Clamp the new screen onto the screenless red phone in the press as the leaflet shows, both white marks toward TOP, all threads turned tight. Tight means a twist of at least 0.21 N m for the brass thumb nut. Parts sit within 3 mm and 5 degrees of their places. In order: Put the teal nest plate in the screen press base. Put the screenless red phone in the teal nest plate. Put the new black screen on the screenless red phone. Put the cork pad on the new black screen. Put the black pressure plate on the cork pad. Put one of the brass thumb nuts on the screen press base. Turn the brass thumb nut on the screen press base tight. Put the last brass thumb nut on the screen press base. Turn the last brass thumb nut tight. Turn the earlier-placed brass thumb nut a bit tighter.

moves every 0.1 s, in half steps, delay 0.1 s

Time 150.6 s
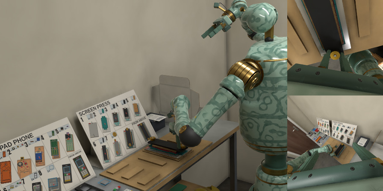C517 R567575723420556478486518597110e645583785 L528698676500600500595500530029e531653604

L501500497500520500500
L499500498500514500500
L500500500500514500500
L500500500500514500500
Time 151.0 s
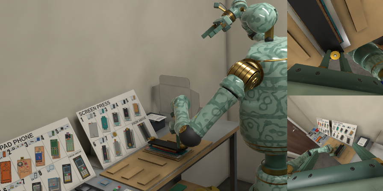C517 R567575723420556478486518597110e645583785 L528698676500600500599500512028e531653604

L500500500500516500500e504506500
L500500500500526500500
L500500500500536500490
L500500500502542499500
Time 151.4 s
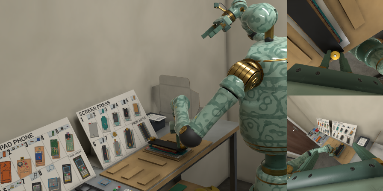C517 R567575723420556478486518597110e645583785 L528698676500600500600500498027e531653604

L500500500502542499500
L500500500500486500500
L500500500498468501500
hold
